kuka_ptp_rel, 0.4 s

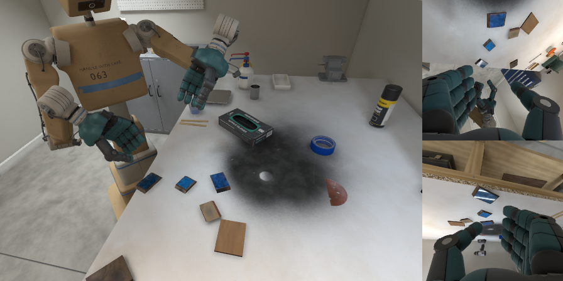R joints 34 11 111 45 -107 -113, 569 -77 147, 34 54 -77, -84 53 1, 44, tips 0 -37 180, 43 33 183, 14 33 183, -14 33 183, -43 33 183. L joints 54 36 87 78 -107 -162, 621 180 286, 20 -64 -75, 90 -19 40, 85, tips 0 57 181, 43 -54 184, 14 -54 184, -14 -54 184, -43 -54 184. Torso joints 545. Camera 1265 -153 660, -68 41 -61, 54 84 -5

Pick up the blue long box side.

R: PTP_REL {A1 0.39, A2 0.29, A3 0.47, A4 0.29, A5 -0.17, A6 0.44}
R: GRIP(45.0)
L: PTP_REL {A1 0.38, A2 0.34, A3 0.47, A4 0.37, A5 -0.01, A6 0.47}
L: GRIP(85.9)
SET_torso({t1 -37.3})
